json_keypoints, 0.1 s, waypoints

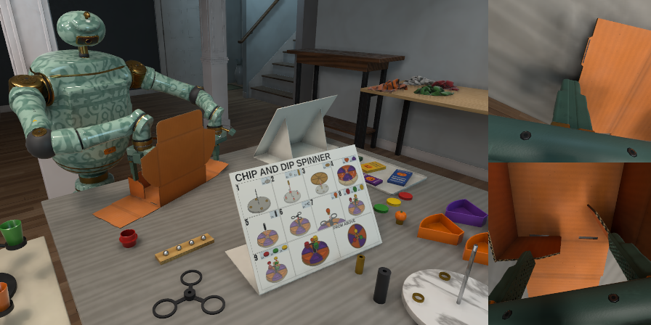R 494 -104 86, 1 1 -100, 98 22 1, 92. L 503 294 31, 0 0 -100, -4 -100 0, 0. Base. Camera 1381 -860 617, -49 78 -39, 85 53 -1
{"right": {"points": [493.1, -104.6, 206.3, 439.7, -116.3, 85.7, 548.7, -91.5, 86.9]}, "left": {"points": [502.9, 293.1, 151.5, 502.6, 283.7, 31.4, 503.5, 303.7, 31.5]}, "base": [0.0, 0.0, 0.000]}

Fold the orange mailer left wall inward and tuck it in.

{"right": {"points": [493.9, -104.4, 192.6, 437.4, -116.8, 73.1, 548.2, -92.1, 72.1]}, "left": {"points": [505.3, 273.3, 173.5, 505.1, 263.4, 53.5, 506.0, 283.3, 53.5]}, "base": [0.3, 0.3, 0.000]}
